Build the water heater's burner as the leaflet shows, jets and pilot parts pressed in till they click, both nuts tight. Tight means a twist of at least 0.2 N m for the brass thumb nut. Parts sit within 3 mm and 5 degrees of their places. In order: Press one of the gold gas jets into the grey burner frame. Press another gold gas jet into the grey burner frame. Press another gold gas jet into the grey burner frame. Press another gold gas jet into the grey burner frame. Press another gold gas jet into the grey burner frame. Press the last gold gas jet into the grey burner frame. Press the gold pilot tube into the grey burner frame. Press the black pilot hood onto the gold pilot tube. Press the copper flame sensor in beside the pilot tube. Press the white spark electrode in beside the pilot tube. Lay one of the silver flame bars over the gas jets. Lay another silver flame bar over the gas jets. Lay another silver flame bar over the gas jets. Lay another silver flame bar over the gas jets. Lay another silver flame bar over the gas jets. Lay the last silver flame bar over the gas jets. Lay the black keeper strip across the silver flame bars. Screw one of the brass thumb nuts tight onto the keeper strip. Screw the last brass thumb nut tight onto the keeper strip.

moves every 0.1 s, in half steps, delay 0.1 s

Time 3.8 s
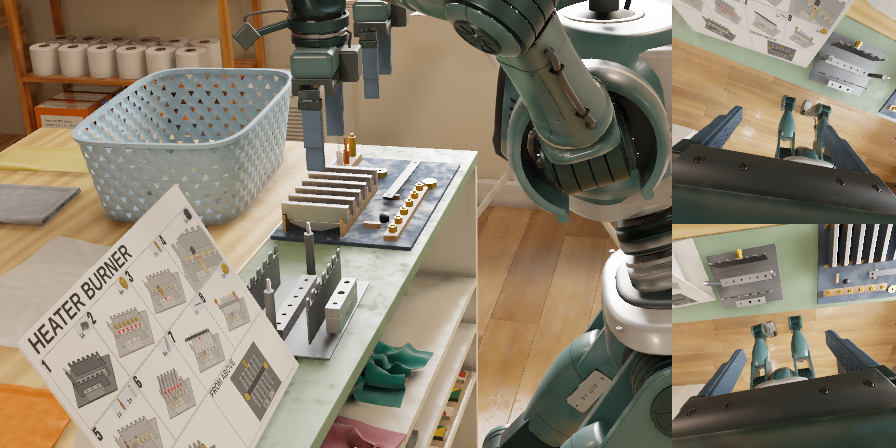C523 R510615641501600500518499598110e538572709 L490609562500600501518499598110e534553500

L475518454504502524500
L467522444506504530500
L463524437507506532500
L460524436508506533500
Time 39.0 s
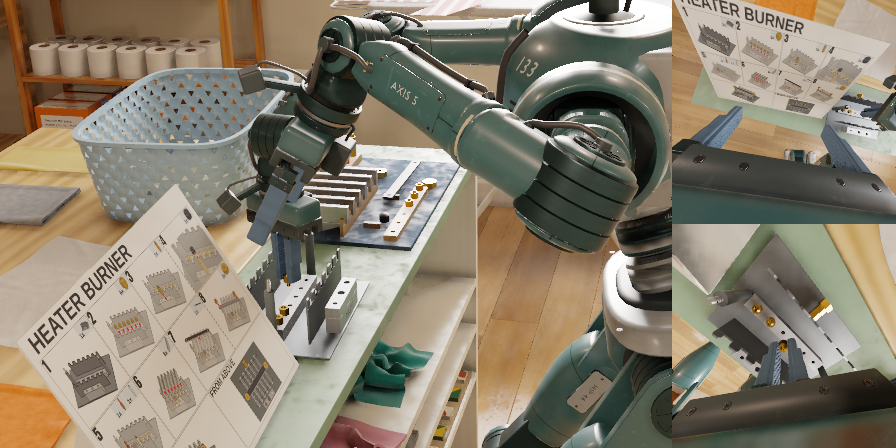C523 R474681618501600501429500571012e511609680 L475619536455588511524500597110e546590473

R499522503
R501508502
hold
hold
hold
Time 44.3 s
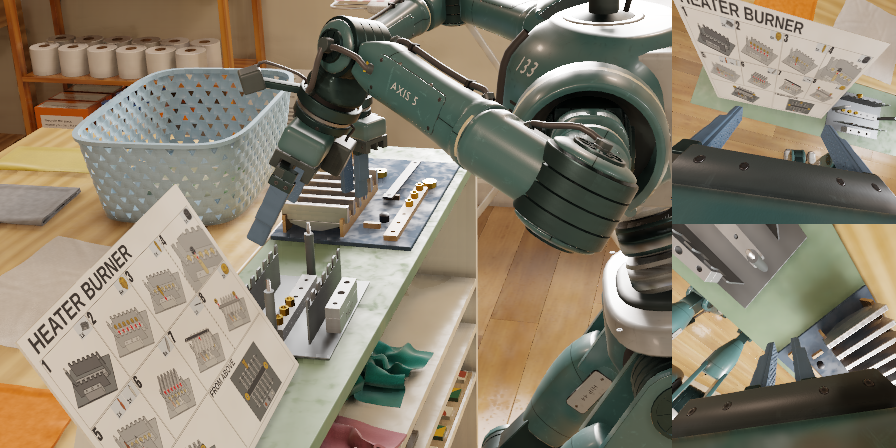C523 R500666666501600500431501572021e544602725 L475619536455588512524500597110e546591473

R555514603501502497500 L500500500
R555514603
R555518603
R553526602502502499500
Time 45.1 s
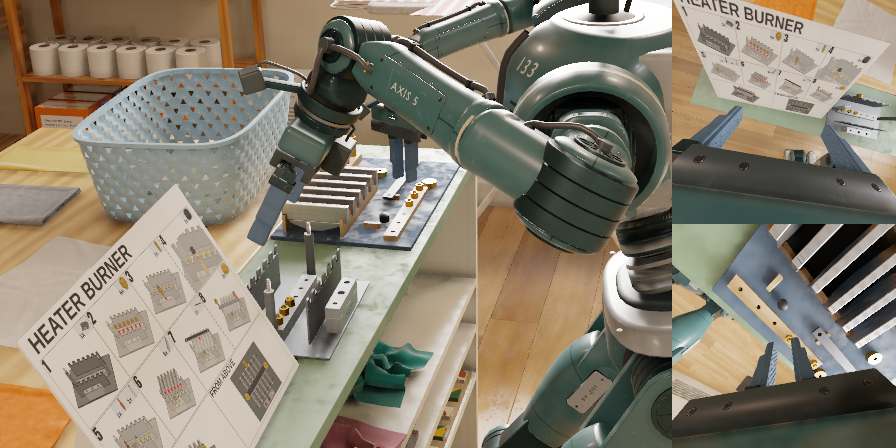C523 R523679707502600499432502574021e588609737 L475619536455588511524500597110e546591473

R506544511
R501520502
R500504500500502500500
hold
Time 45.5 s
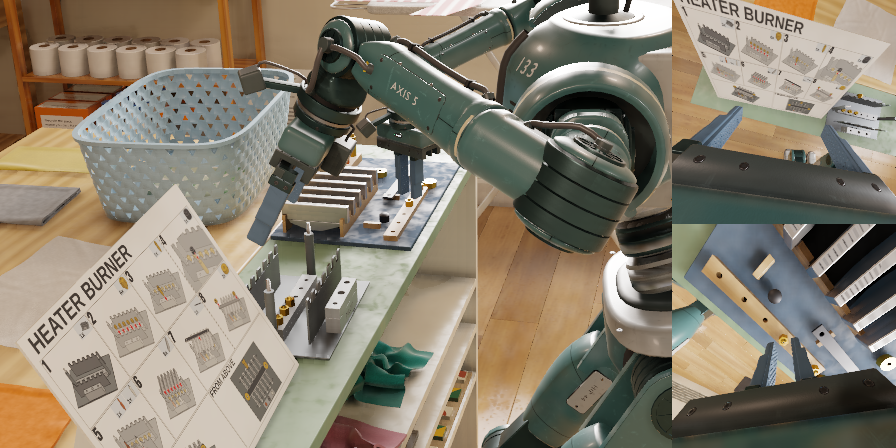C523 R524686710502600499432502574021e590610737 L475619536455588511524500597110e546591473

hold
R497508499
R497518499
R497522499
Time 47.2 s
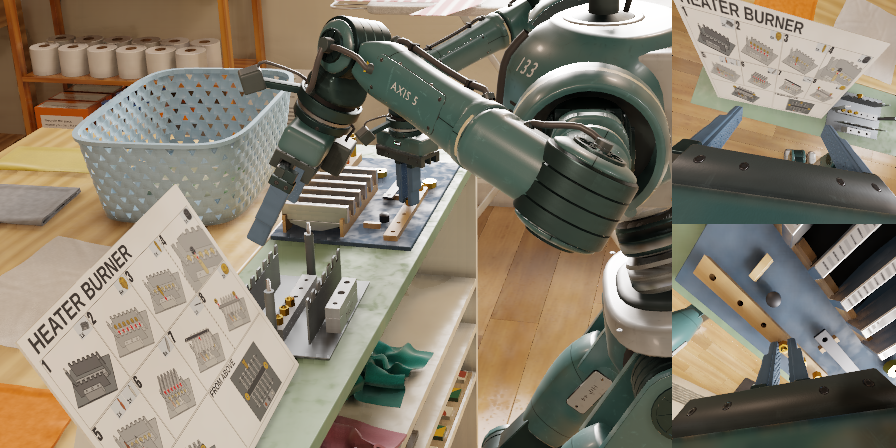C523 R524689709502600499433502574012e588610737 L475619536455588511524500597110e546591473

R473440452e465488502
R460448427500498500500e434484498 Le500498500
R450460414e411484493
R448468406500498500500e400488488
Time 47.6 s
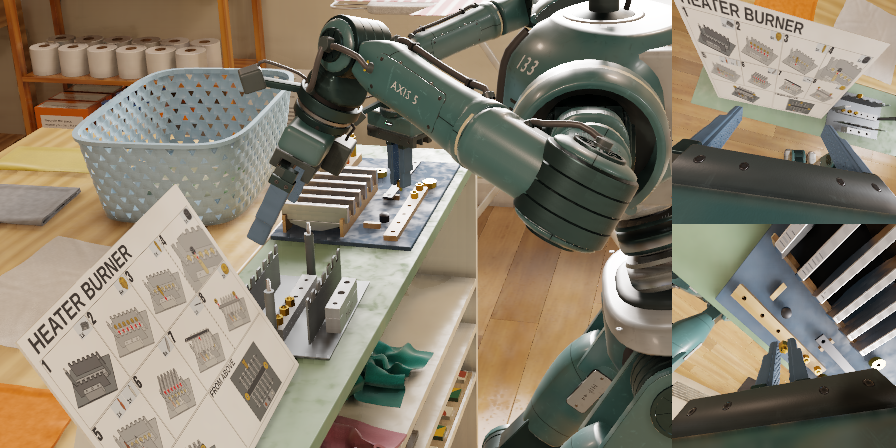C523 R519678701501600499433501574012e582608737 L475619536454588511524500597110e546590473

R447474404e392486476
R447478404498498501500
R447478402
R447478404
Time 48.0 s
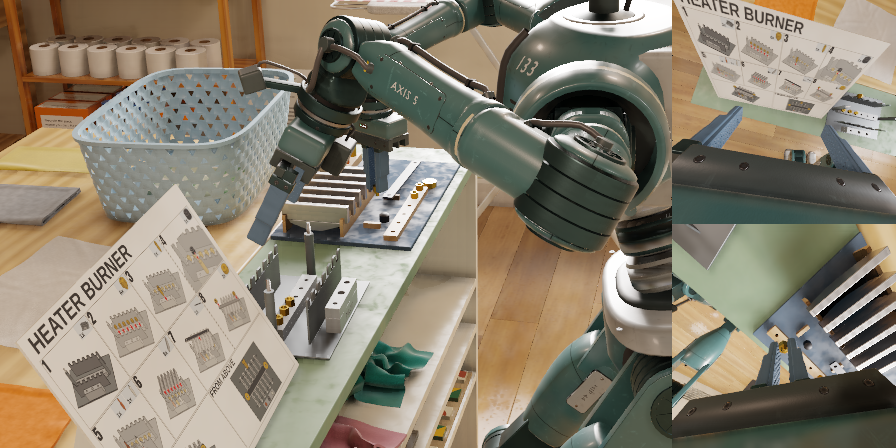C523 R509673684502600500432501573012e560605732 L475619536454588511524500597110e546590473

R447478404500498500500
R447476404e406482438
R447478404e412480431
R447478404499498503500
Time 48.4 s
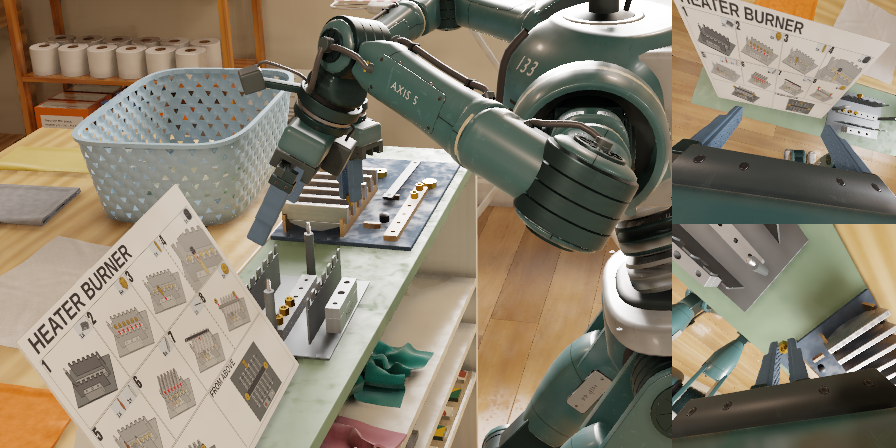C523 R497667662502600501431501572012e539603721 L475619536454588511524500597110e546590473

R447480404
R449488403498498501500
R450502405500498500500
R450528414e447510417
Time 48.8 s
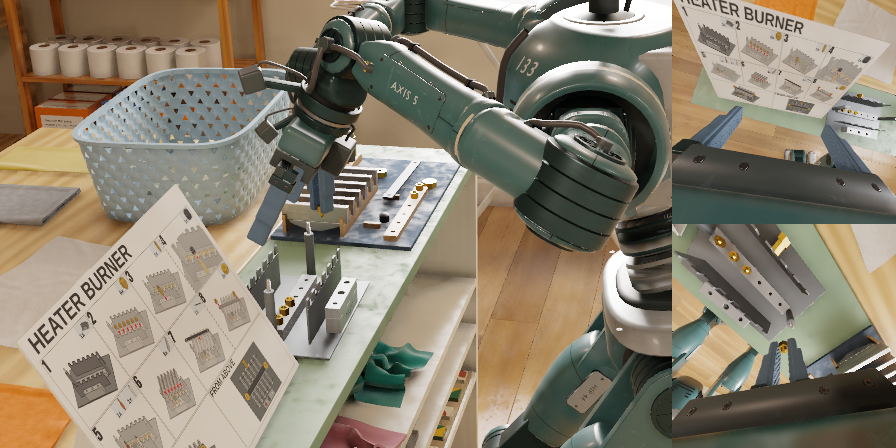C523 R486664642501600500430501572012e523601705 L475619536455588511524500597110e546590473

R456554424501498502500
R468578445
R481588469
R492578488
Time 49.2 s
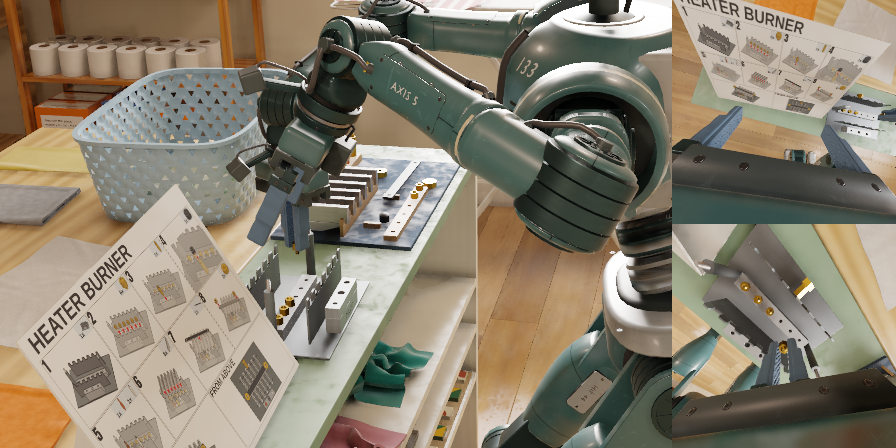C523 R477673626501600501429500571012e514606689 L475619535455588511524500597110e546590473

R497558497
R500532500
hold
hold
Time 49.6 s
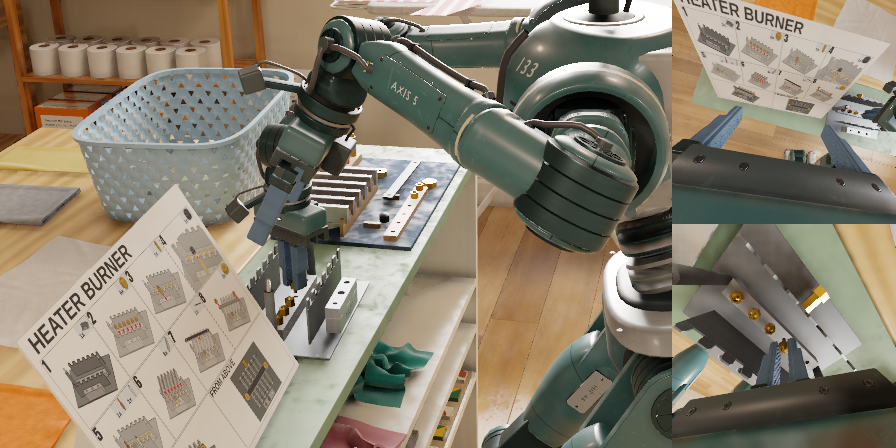C523 R476685624501600501429500571012e513613686 L475619536454588511524500597110e546591473

hold
hold
R499502503
R501504502
R500508500
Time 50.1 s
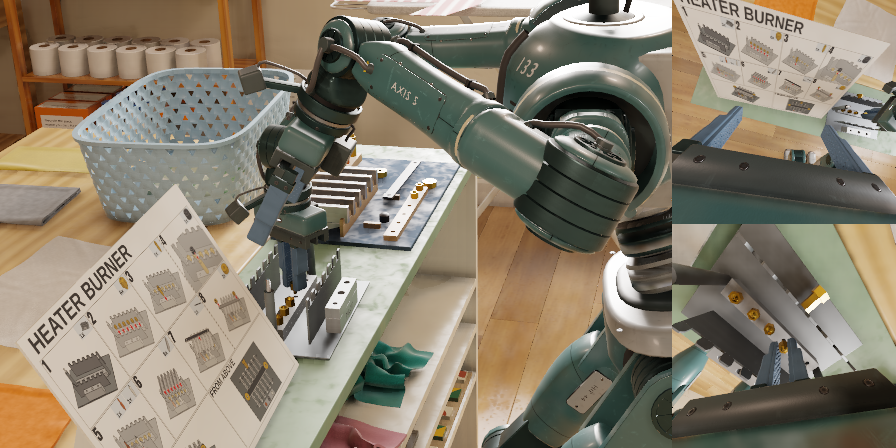C523 R476686624501600501429500571012e513613686 L475619536455588511524500597110e546591473

R500510500
R500512500
R500512500
R500510500
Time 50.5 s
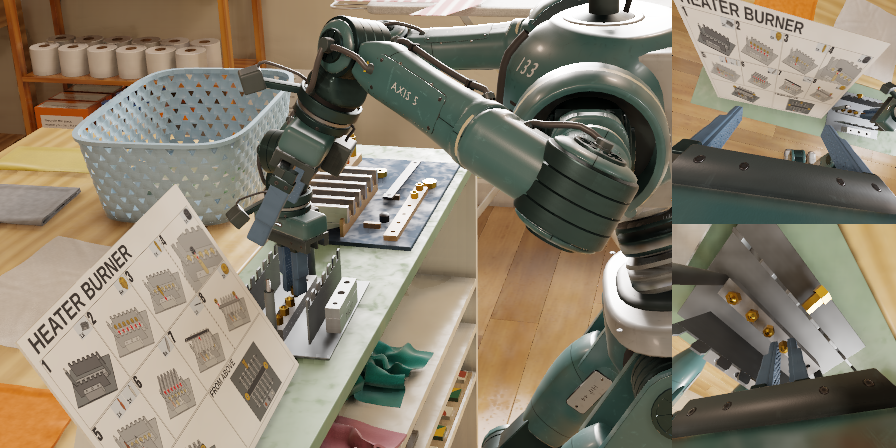C523 R476687624501600501429500571012e513614686 L475619536455588511524500597110e546591473

R500508500
R501508502
R501510502
R501512502
R501514502
R501518502
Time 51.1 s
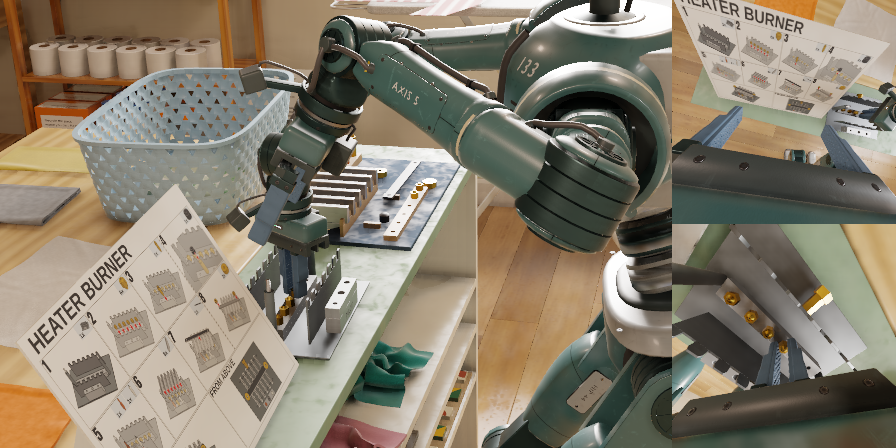C523 R476689624500600501429500571012e513615686 L475619536454588511524500597110e546591473

R501520502
R501520502
R501522502
R501524502
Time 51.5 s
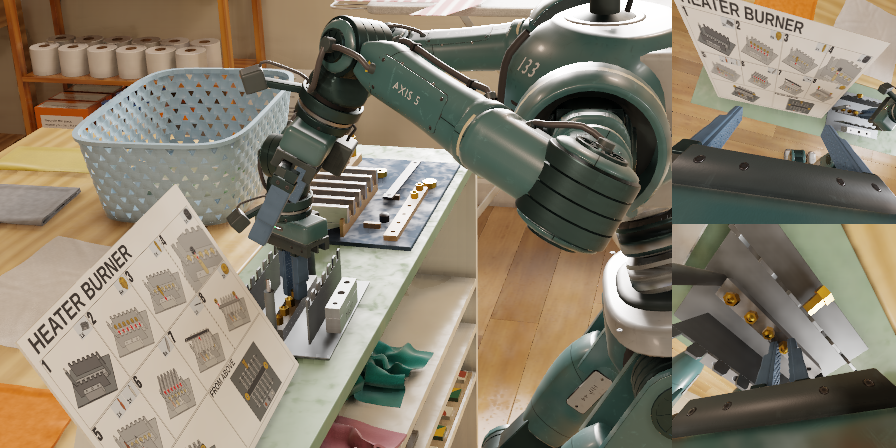C523 R476689624500600501429500571012e513615686 L475619536454588511524500597110e546591473

R501524502
R498500501
R501500502
hold
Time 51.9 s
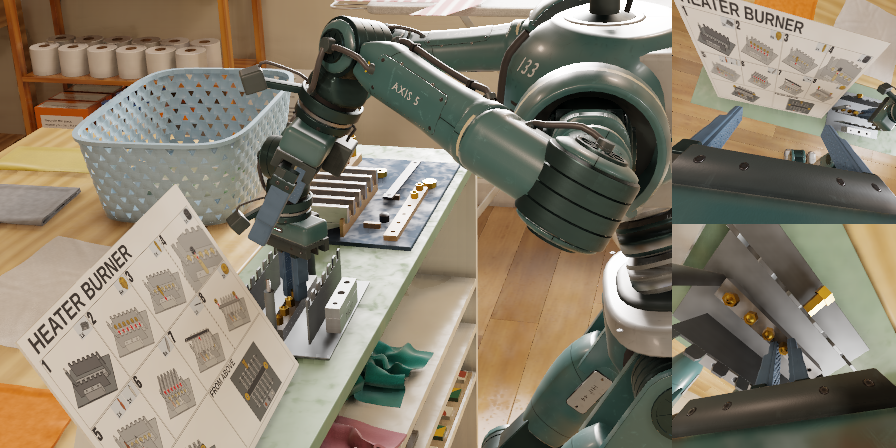C523 R476690624500600501429500571012e513616685 L475619536454588511524500597110e546591473

hold
hold
hold
R501498502
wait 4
R501498502499500498510
R501498502499500498509
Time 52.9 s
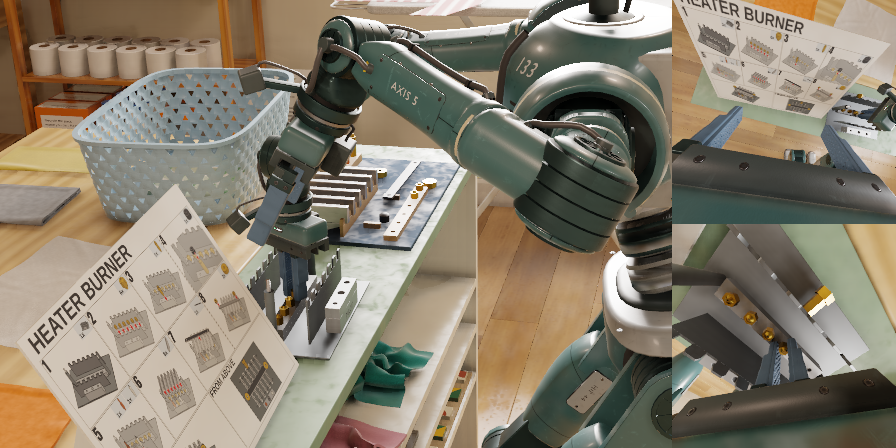C523 R476690624500600501429500571012e513616686 L475619536455588511524500597110e546591473

hold
R500498500
R500486500
R500466500
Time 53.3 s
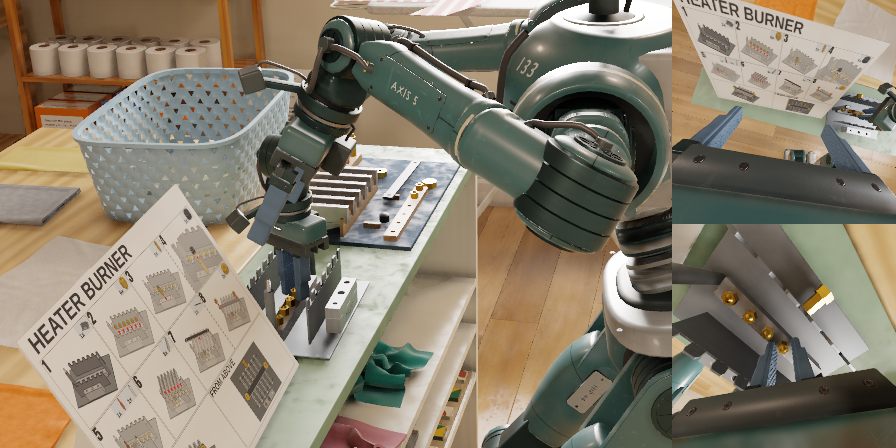C523 R476689624501600500429501571021e513615686 L475619536455588511524500597110e546591473

R504440505
R507416514
R518408534e516446541 Le500500500
R531416559
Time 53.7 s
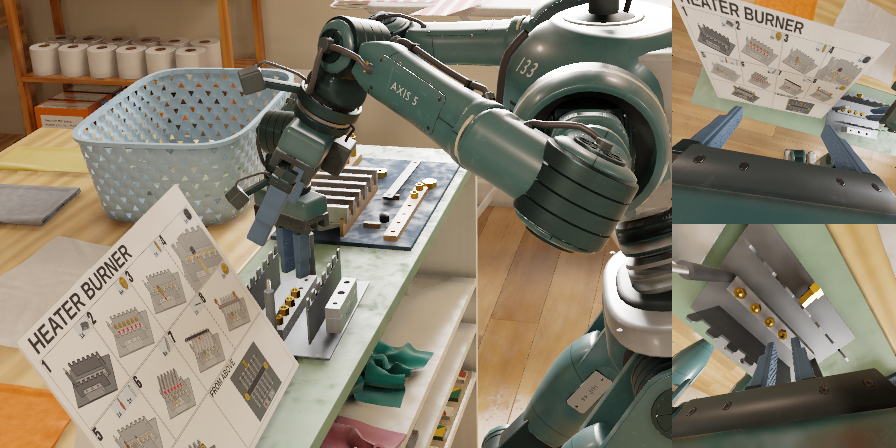C523 R476681625501600500429500571021e514610689 L475619536455588511524500597110e546591473

R543440580
R548468593500502500500
R552494600
R553508602e575498586
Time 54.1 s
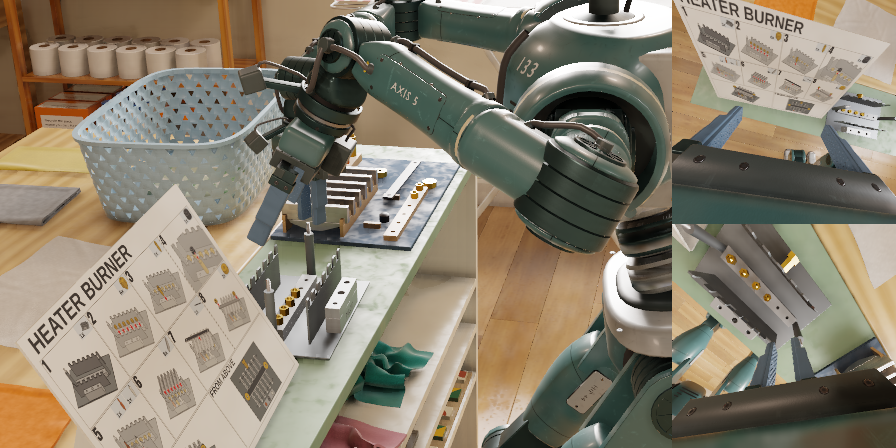C523 R483665638501600500429500571021e523602704 L475619536455588511524500597110e546591473

R555516603
R554518604502502499500 L500500500
R554518604
R555518603
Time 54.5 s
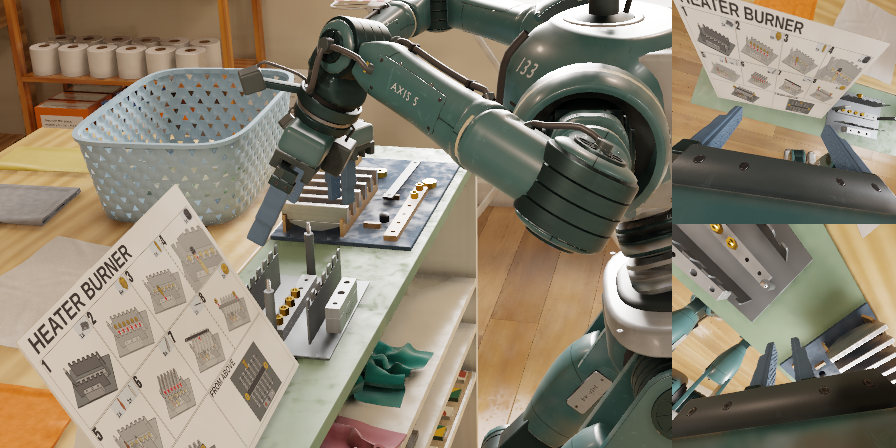C523 R496667662500600500430500572021e540603722 L475619536455588512524500597110e546591473

R555518603499502498500
R553518602e606504541
R554518604502502499500
R555516603
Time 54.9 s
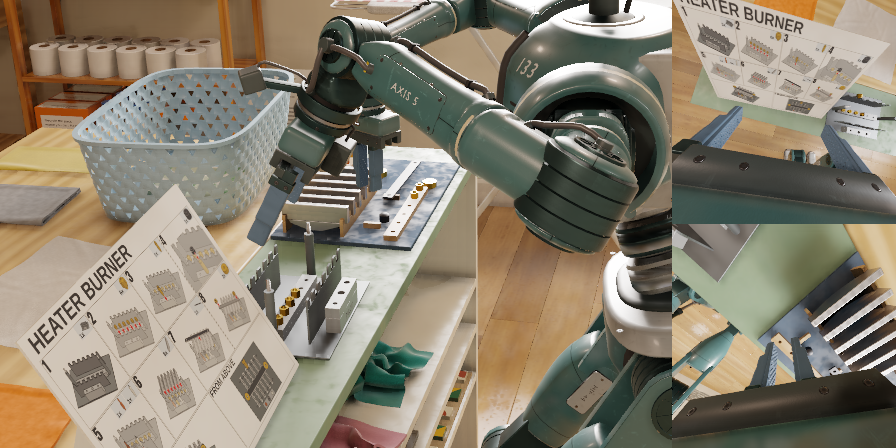C523 R507671683501600499431501573021e562606733 L475619536455588511524500597110e546591473

R555518603
R555520603501502497500
R553530598
R549542591
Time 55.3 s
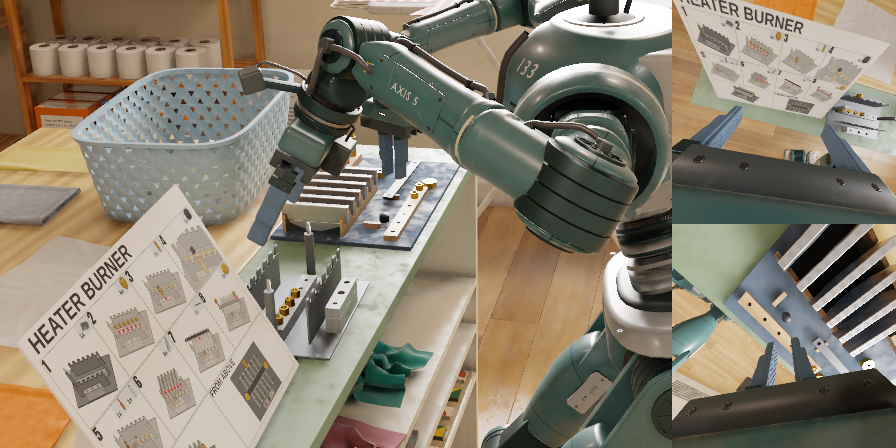C523 R517674701501600499431501573021e584608737 L475619536455588511524500597110e546591473

R537550570500502500500
R521550541
R508538516
R502520506
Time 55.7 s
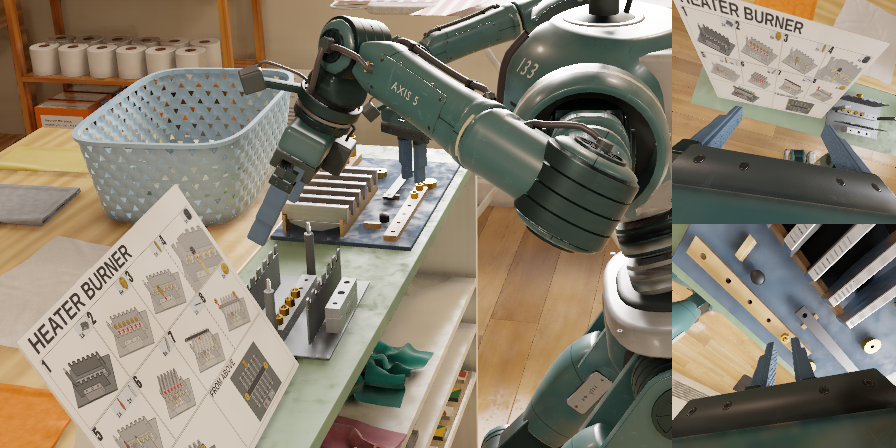C523 R526684718501600499433502574021e596610736 L475619536454588511524500597110e546591473

hold
hold
R499510498
R499520496
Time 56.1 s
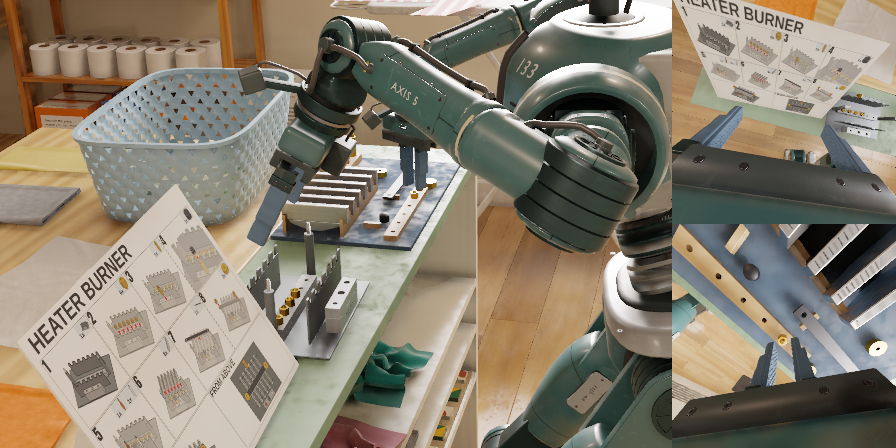C523 R527686719501600499433502574021e596610736 L475619536455588511524500597110e546591473

R499524498503500501500
R497518499
R499510498
R500504500
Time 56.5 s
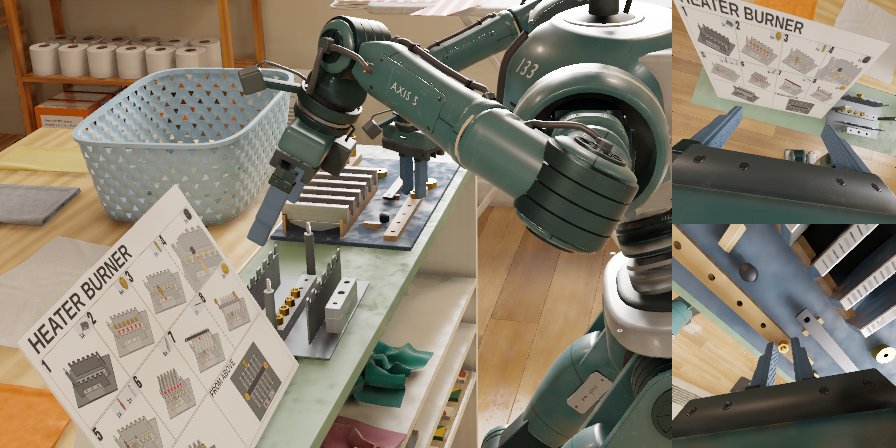C523 R526691718501600500433501574021e594610736 L475619536455588511524500597110e546591473

hold
hold
R500500500500500500479
hold
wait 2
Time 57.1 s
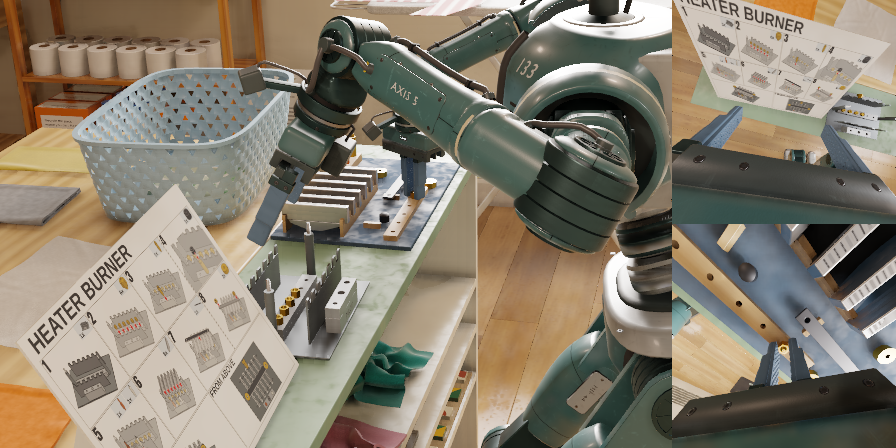C523 R526691718501600500433501574012e594610736 L475619536455588511524500597110e546591473

hold
hold
R500488500
R500470500
R491450486
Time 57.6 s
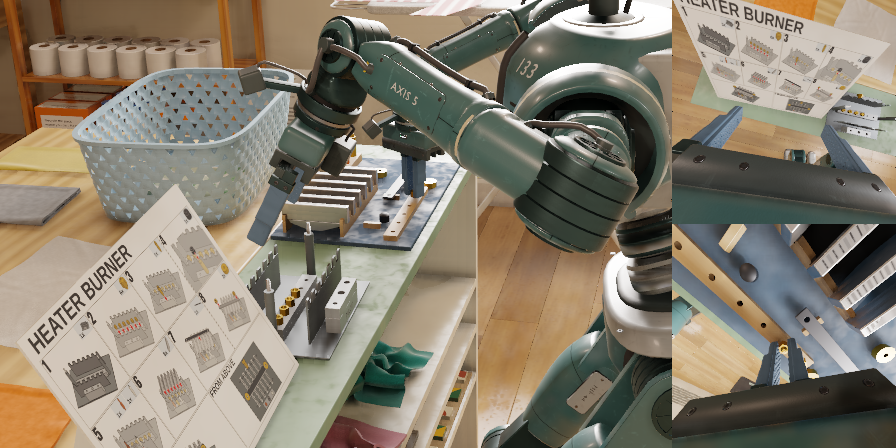C523 R526689718501600500433501574012e594610736 L475619536455588511524500597110e546591473

R480438462
R466438440500498500500
R458448424
R450458414497498499500e418484501 Le500498500
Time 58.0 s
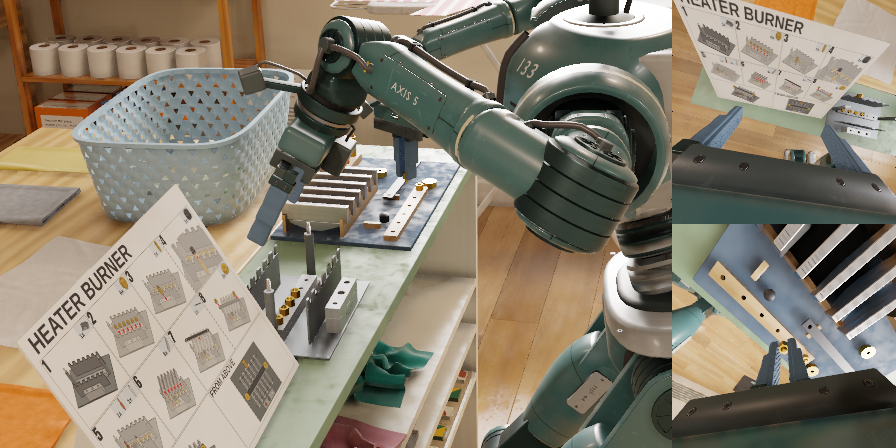C523 R522677710501600500432500573012e591609736 L475619536454588511524500597110e546591473

R449466408
R449468408
R450472405500498500500
R449472408
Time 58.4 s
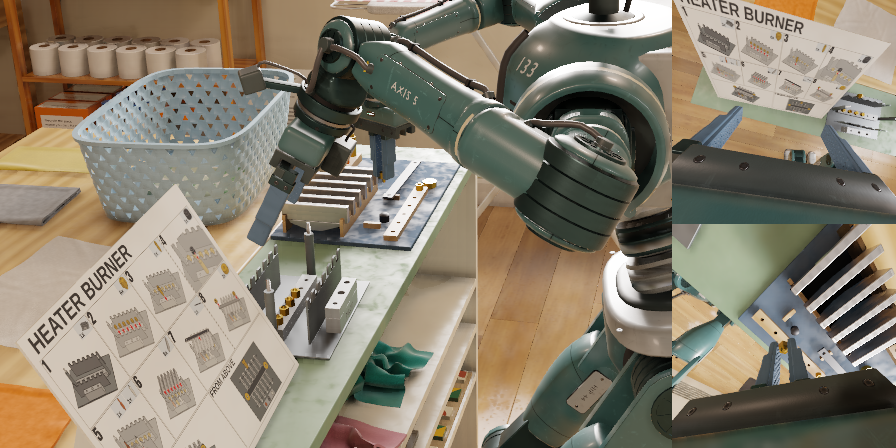C523 R511670691501600500432501573012e573606736 L475619536455588511524500597110e546590473

R450470407498498501500
R450470407e405478459
R450470407
R449470408
